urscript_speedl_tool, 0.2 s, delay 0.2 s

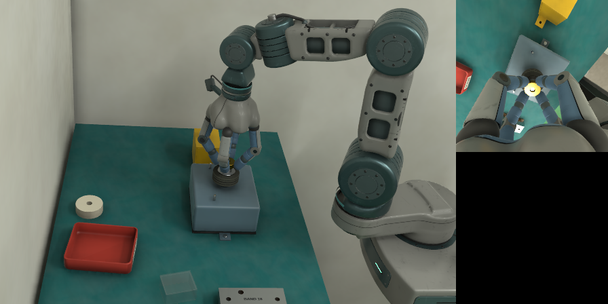R 80 729 1076, 1 100 0, 97 0 -22, 26, tips 0 -22 157, 23 0 157, 0 23 158, -22 0 158. Base. Camera 870, 6 55 83, 99 -11 0

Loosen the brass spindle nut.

speedl(in_tool([-0.002, -0.002, -0.001, 0.04, -0.01, -1.78]), a=5)
rq_move(240)
set_thumb([0.000, 0.008, -0.013])
set_index([-0.012, 0.000, -0.022])
set_middle([0.000, -0.017, -0.021])
set_ring([0.013, 0.000, -0.017])
set_base([0.000, 0.000, 0.00])
